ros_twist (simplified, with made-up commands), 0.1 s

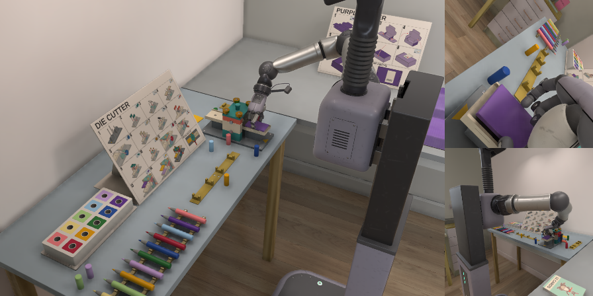R 404 -211 65, 0 7 -100, -1 100 7, 27, tips 13 12 91, 13 66 91, 5 37 53, -8 36 47. Base. Camera -151 1112 1007, 38 -72 -59, -88 -47 0

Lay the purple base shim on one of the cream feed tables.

twist: {linear: {x: 0.000, y: 0.000, z: 0.000}, angular: {x: 0.00, y: 0.00, z: 0.00}}
gripper: {position: 0.012}
thumb: {thumb_x: 0.000, thumb_y: 0.000, thumb_z: 0.000}
index: {index_x: 0.000, index_y: 0.000, index_z: 0.000}
middle: {middle_x: 0.000, middle_y: 0.000, middle_z: 0.000}
ring: {ring_x: 0.000, ring_y: 0.000, ring_z: 0.000}
cmd_vel: {linear: {x: 0.000, y: 0.000}, angular: {z: 0.00}}
